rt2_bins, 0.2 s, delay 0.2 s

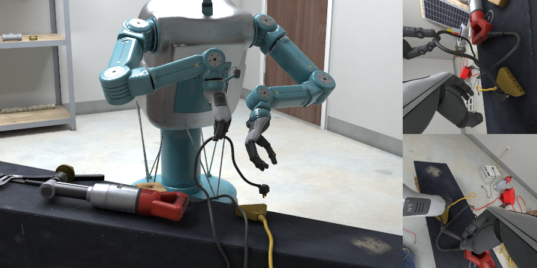R 528 -119 642, -40 7 -92, 90 -16 -40, 4, tips 14 32 126, 21 50 125, 2 52 127. L 591 18 552, 54 26 -80, -40 92 3, 42, tips 15 -18 125, 21 -76 126, 4 -75 125. Camera 1961 -900 1101, -86 43 -27, 45 89 0

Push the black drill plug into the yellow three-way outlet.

0 128 128 128 128 128 128 255 128 128 128 128 128 128 128 128 128 128 127 115 127 135 131 142 128 128 128 128 128 128 128 128 128
